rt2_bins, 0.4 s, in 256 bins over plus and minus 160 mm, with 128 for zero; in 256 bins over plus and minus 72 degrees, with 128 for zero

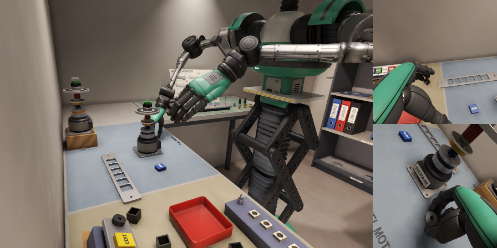R 453 -262 20, 0 0 -100, 87 50 0, 30, tips 16 24 125, 24 69 125, 7 69 125, -10 43 56, -22 42 51. L 506 135 252, 13 -46 -88, -97 -26 0, 96, tips 15 12 123, 21 -106 124, 4 -106 125, -13 -107 122, -28 -104 102. Base. Camera 798 660 408, -46 -83 -31, -88 47 5

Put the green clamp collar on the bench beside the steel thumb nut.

0 129 128 151 128 128 128 155 128 127 128 128 129 128 128 129 128 128 127 133 128 127 132 128 128 128 128 128 128 0 128 128 128 128 128 128 128 128 128 128 128 128 128 128 128 128 128 128
